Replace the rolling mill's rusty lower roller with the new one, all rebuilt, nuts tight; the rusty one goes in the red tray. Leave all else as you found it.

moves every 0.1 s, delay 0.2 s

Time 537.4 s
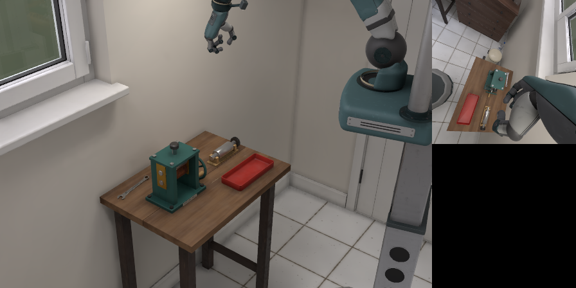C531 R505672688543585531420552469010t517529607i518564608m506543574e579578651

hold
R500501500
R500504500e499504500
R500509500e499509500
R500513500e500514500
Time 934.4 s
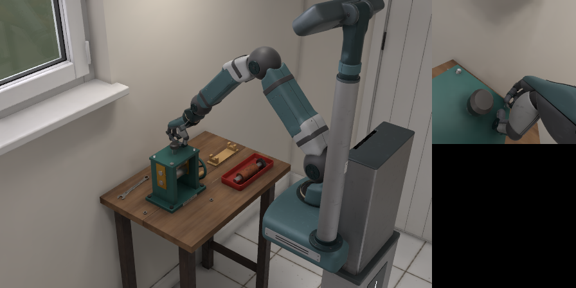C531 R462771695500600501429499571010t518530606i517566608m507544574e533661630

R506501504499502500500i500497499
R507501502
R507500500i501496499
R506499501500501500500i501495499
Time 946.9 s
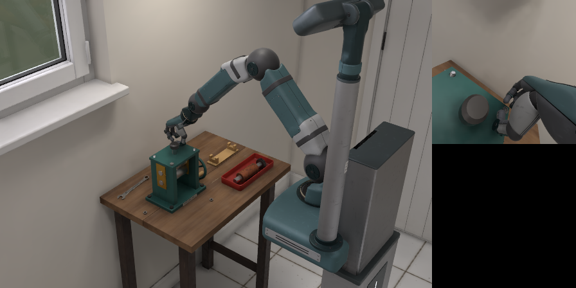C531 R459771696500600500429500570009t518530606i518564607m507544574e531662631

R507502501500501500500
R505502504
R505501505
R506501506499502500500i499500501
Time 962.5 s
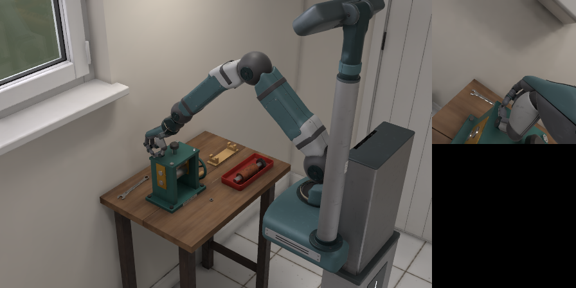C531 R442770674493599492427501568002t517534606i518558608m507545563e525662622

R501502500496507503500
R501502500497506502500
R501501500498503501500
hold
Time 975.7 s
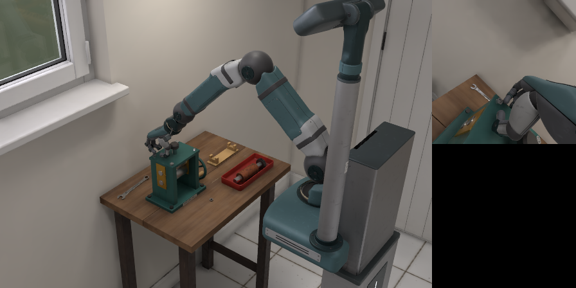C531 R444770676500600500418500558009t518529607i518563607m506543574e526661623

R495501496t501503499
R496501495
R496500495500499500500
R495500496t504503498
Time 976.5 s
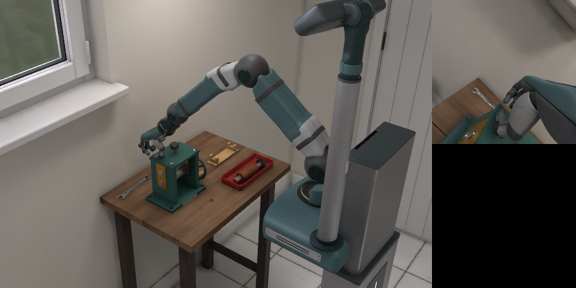C531 R439771674500600500417500555012t518527607i518564607m506543574e523664623

R508498492t500504498
R518499488t499501500
R517500492t498498501
R510502500500501500500t498497502
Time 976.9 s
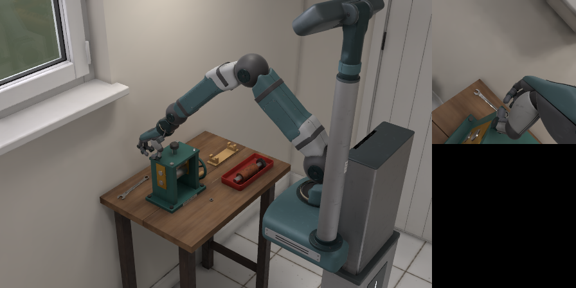C531 R440771671500600500416500555007t520532604i518564607m506543574e523663622

R504503505t498498501
R504502507
R506501507500502500500i499499501
R507501507
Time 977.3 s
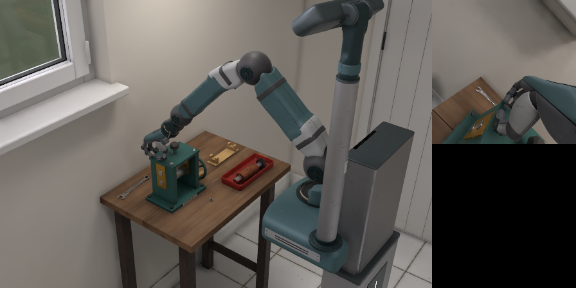C531 R443771671500600501417500555010t518530606i518566607m506543574e525661621

R506501503
R505500500500501500500i500496499
R506499502i501495499
R504499505500501500500i501494498
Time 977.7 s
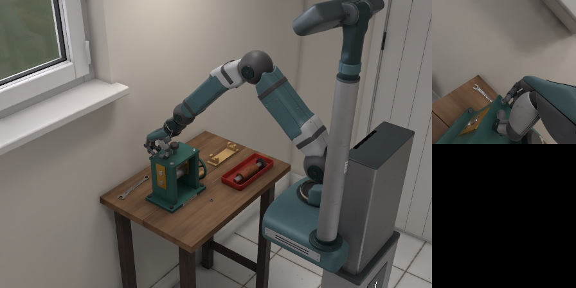C531 R445771673500600501418499557011t518530606i517567609m506543574e526661622

R493499509
R482500512
R483501508i500501500
R491502500500499500500i500502500
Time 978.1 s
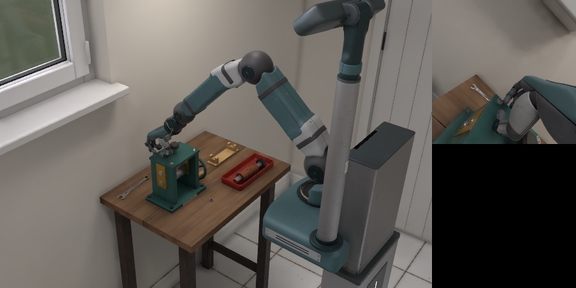C531 R444770676500600500418499558008t518529606i518562607m506543574e526661622

R496501495500499500500
R496501494500499500500
R496500494t505500500
R495500494500499500500t507500501
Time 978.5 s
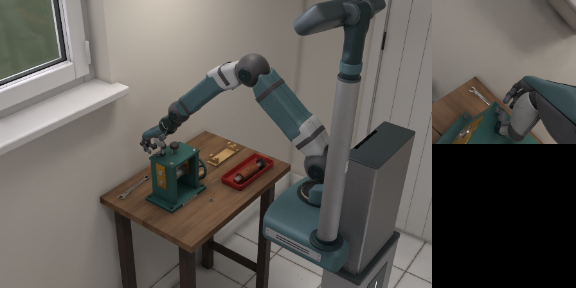C531 R441771677500600500418500557009t513529606i518564607m506543574e523664624

R493501494
R492501494500499500500
R492501494500499500500t513501499
R494501492500499500500t516502499
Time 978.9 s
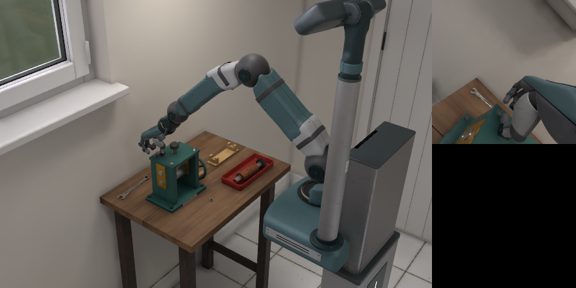C531 R440770675500600500417500556010t507529607i518564607m506543574e523664623

R503501487t519502498
R512501485t521504497
R516503495t507502498
R514501505500501500500t497500500
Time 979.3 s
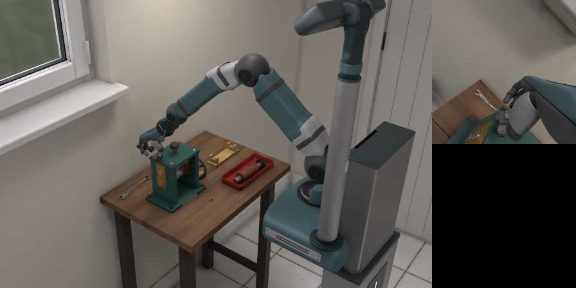C531 R439770670500600500416500554009t520529607i518564607m506543574e523663621

R507501508500502500500t494499501
R504501507
R506501508i499500501
R508501508499502500500
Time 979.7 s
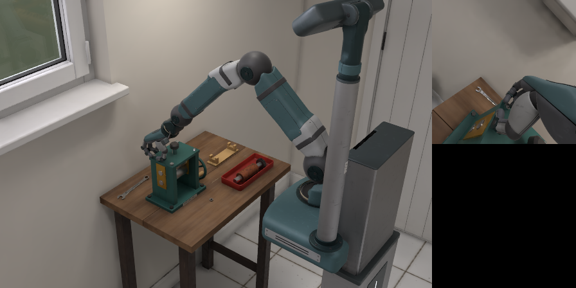C531 R443771670500600500417499555009t519530606i519565607m506543574e525661621

R507501504i499497500
R505500500
R504499501500500500500t499500500i500496499
R502499504500501500500
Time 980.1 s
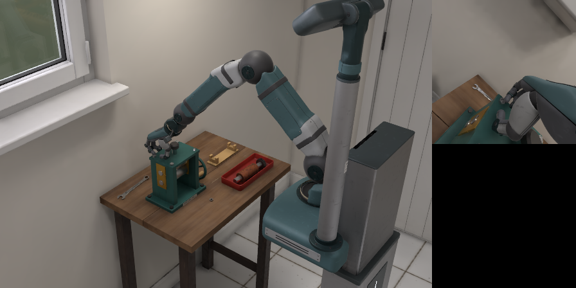C531 R446771674500600500418500558011t518529606i517567609m506543574e526661622

R492499509i500496498
R483499512500500500500i500498499
R484501507500499500500i500501500
R490502500
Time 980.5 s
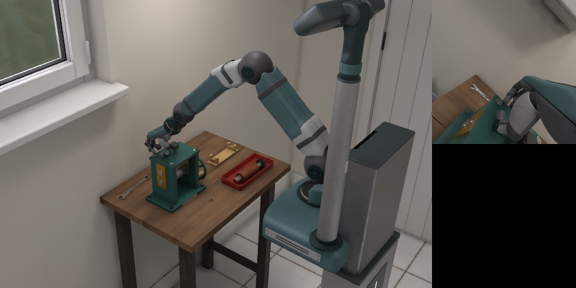C531 R444770676500600500419500558009t517529606i518563608m506543574e526661623

R496501495500499500500
R497501494500499500500t504500500
R496501494500499500500
R495501493500499500500t508500500
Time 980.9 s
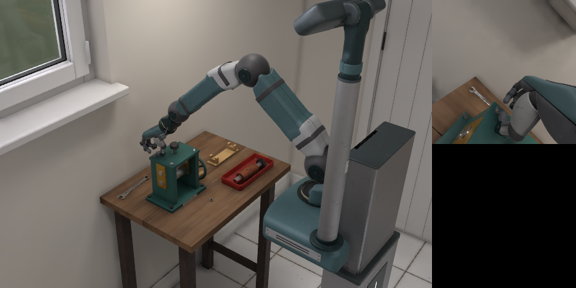C531 R441771676500600500418500557009t512530606i518564608m506543574e523664624

R493502494500499500500
R492502495500499500500t513500500
R491501494501499500500t515500500
R492501491501498500500t517501499
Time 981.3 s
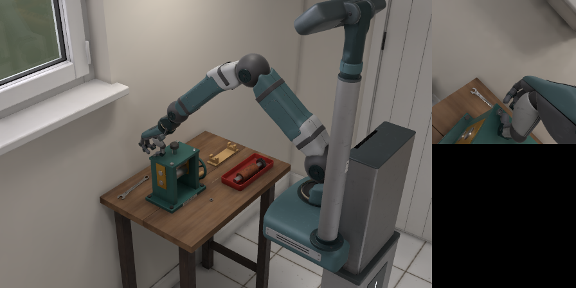C531 R440770675500600500417500556010t507529607i518565608m506543574e523664623

R498501489500499500500t520502498
R504502489t522504496
R511503502500502500500t505503498
R514500513500503500500t495500500
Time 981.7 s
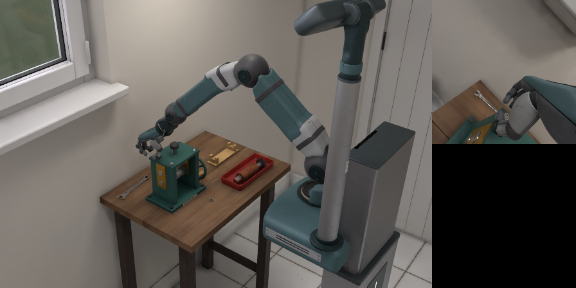C531 R438770670500600500416500554010t522529607i518565608m506543574e523663621

R509500511t493499501
R502501504500501500500t494499501
hold
R501499500
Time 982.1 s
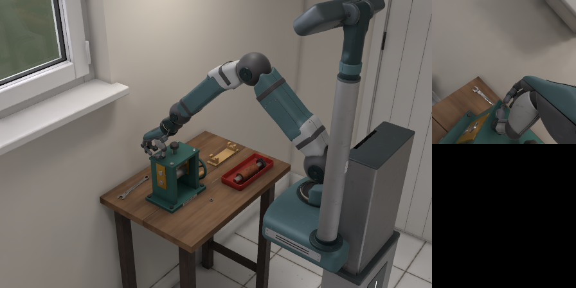C531 R442771674500600500417500556009t520529606i518565608m506543574e524662622

R500499499
R499500499
R499500499
hold
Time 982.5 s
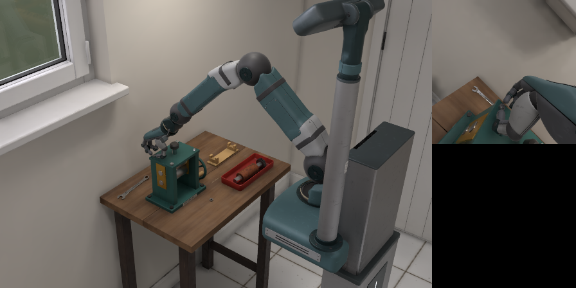C531 R442771674500600500418500557010t518529606i518565608m506543574e524662622

R500500499
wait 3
R496499494500498500500
R493499489
R497499490500498500500
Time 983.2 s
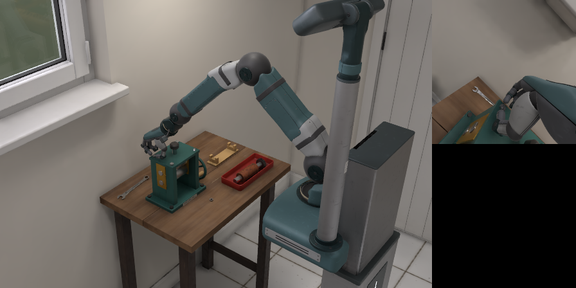C531 R442771674500600500418500557010t518529606i518565608m506543574e524662622

R503500494
R506500497500500500500
R506502500
R505502504500501500500
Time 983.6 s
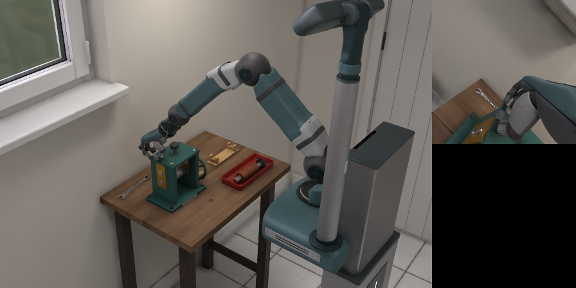C531 R441771670500600500416500554010t518529606i518565608m506543574e524661620

R505501507500502500500
R506500508500502500500
R507500510500502500500
R508500510500502500500
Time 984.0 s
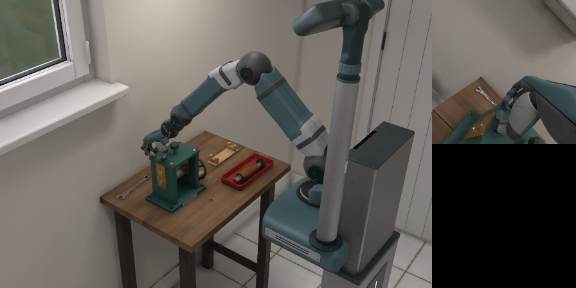C531 R443771670500600500417500555010t518529606i518565608m506543574e525661621

R505499509500502500500i500497499
R497499510i500497499
R490499511i500499500
R490501506
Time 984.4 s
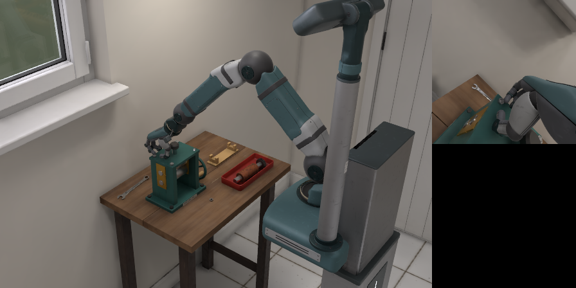C531 R445771675500600500418500558010t518529606i518565608m506543574e526661622

R493501501
R495501496500499500500
R495500493
R494500492500498500500
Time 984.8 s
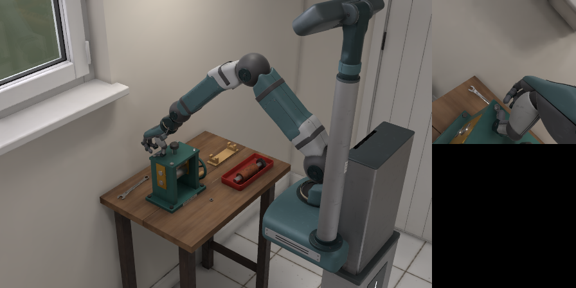C531 R442771677500600500418500558010t517529606i518564608m506543574e524664624

R493500491t505501500
R491500490500498500500
R492500490500498500500t506502498
R502500492
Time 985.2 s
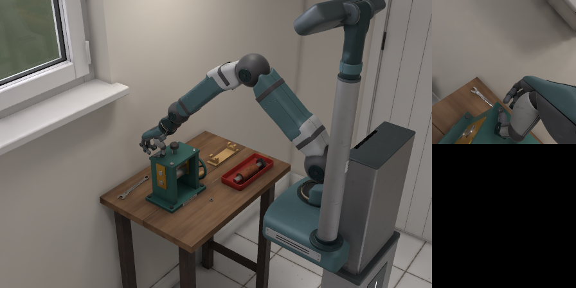C531 R440771674500600500417500556011t514528608i518564608m506543574e523664623

R512499491t500501500
R512499494t498500500
R507501499
R505502504500501500500
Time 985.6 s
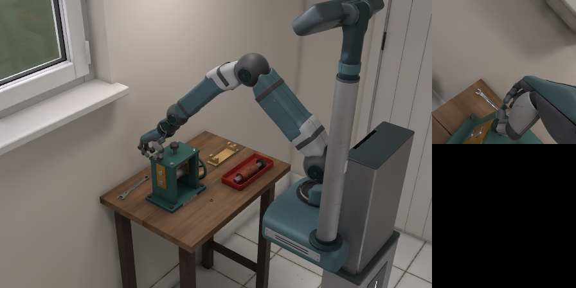C531 R441771670500600500416500554009t519529606i518564608m506543574e524662621

R505500507500502500500
R506500508500502500500
R507500510500502500500
R510499514500503500500
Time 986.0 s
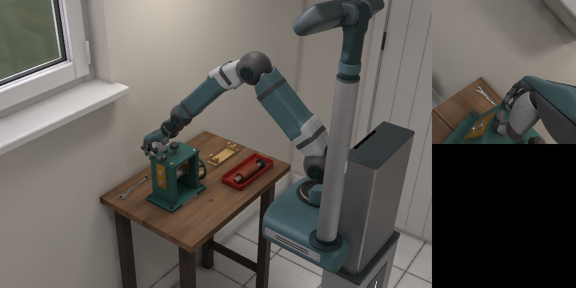C531 R443771670500600500417500555010t517529606i518565608m506543574e525661621

R510499516
R504499518499503500500
R495499516i499498499
R489501505500500500500
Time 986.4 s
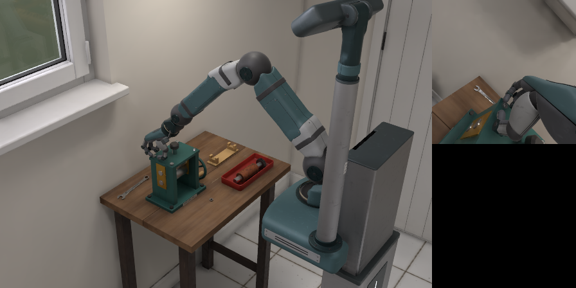C531 R444771673500600501418500557010t517529606i518566608m506543574e526661622

R490501497
R494501494500499501500
R494500493500498501500
R493500491500498500500
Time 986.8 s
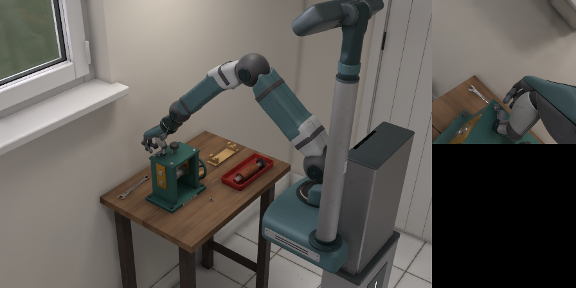C531 R442771677500600500418500558010t517529606i518564608m506543574e524664624

R492500491500498500500t504501500
R491500491500498500500t507502499
R493499492t508503498
R503500492500499500500t504503498
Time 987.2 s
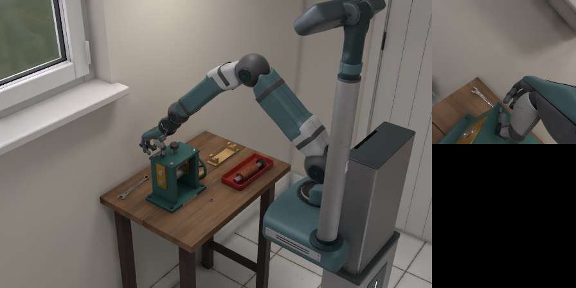C531 R440771674500600500417500556012t513527608i518564608m506543574e523664622

R512498491t500501499
R511499494t498500500
R507501500500501500500
R506502505
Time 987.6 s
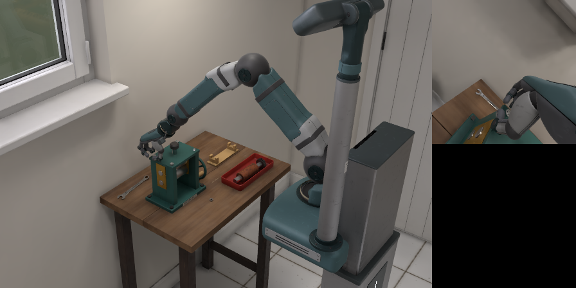C531 R441771670500600500416500554009t520530606i518564608m506543574e524662621

R506501507500502500500
R506500507i500499500
R507500509500502500500i500499500
R508500510499502500500i500497499
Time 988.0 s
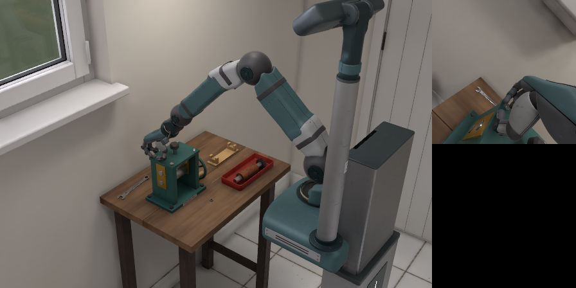C531 R443771671500600500417499556010t518530606i517566608m506543574e525661621

R506500509499502500500
R500499508500501500500
R494499506
R492500499500499500500i500500501
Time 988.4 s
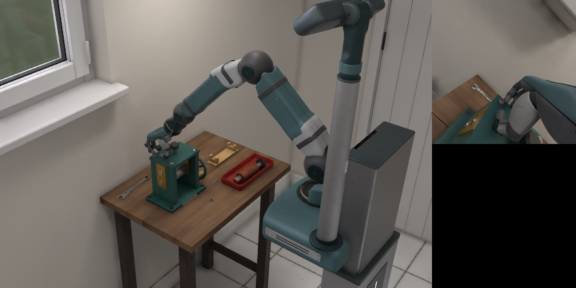C531 R445771675500600500419500558009t518530606i518565608m506543574e526661622

R492500492500498500500i500501500
R495500492
R498500497500499500500
hold
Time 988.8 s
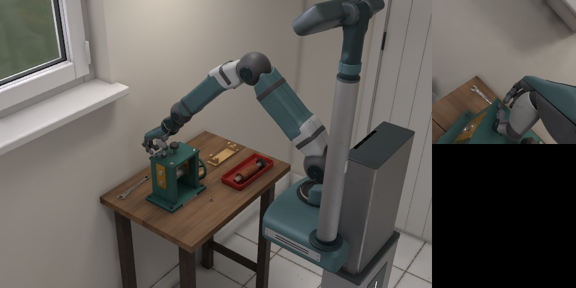C531 R443771674500600500418500557009t518530606i518565608m506543574e525662622

Ri500499500
R500500499
hold
R500498500t500497500i500502500
R501488501t499497500
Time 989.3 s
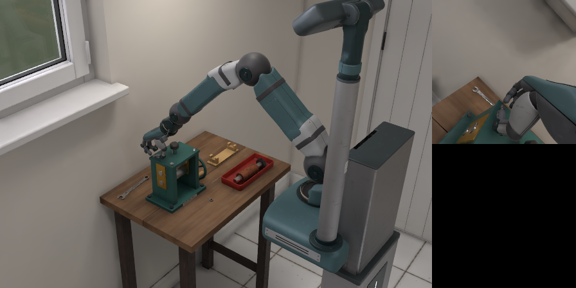C531 R442771673500600500417500556009t518530606i518565608m506543574e524662622

R503476501
R513467500500502500500
R525464499500503500500
R538473498500504500500
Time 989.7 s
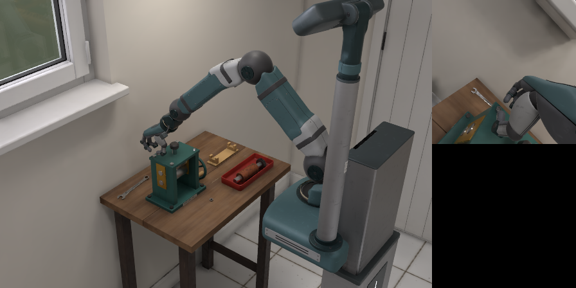C531 R442766674500600500417500556013t517527606i518566608m506543574e526660621

R548485497500505500500
R552495496500506499500
R553501496500506499500
R554505496500507499500
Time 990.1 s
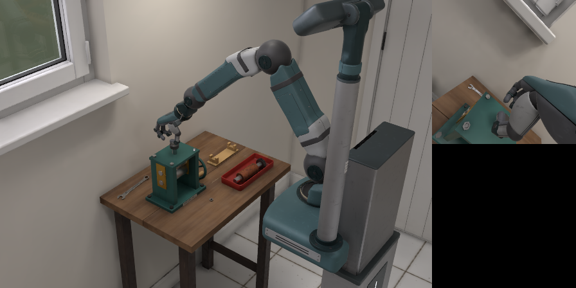C531 R458754673499600500421499561013t517527606i518567608m506543574e539649615

R553509497500507499500
R549517497500507499500
R543526498500507499500
R529538500
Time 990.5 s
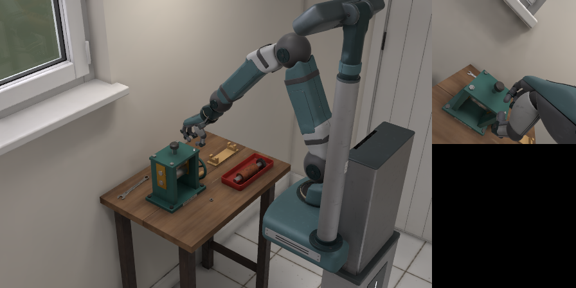C531 R480756671499600500427499569013t517527606i518567608m506543574e551643610

R514548501500502499500
R505552501
R502553500
R501552500
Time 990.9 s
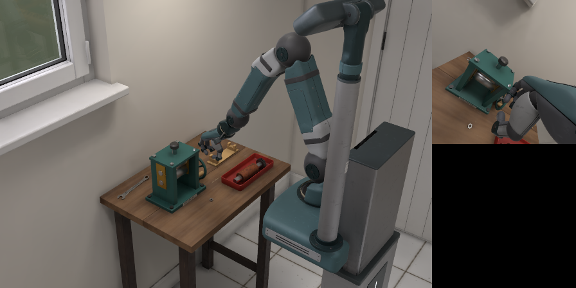C531 R493772670500600500432500573013t517527606i518567608m506543574e548646616

R500552501
R500551501
R500548500
R500538500
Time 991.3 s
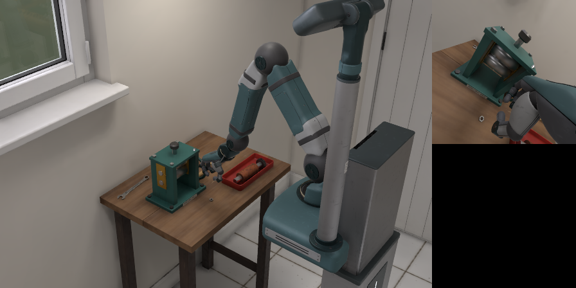C531 R493795670500600500432500573013t517527606i518567608m506543574e536659630

R500527500
R501513500
R501504499
hold
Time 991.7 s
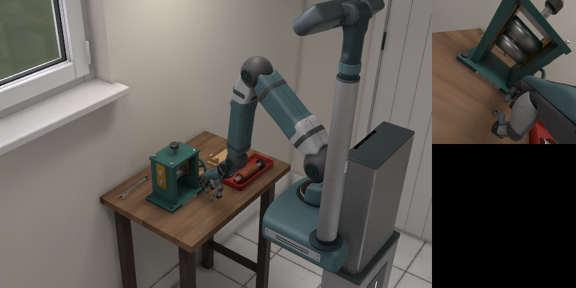C531 R493812670500600500432500573013t517527606i518567608m506543574e527673639

hold
hold
R500504500
R500509500
R500512500
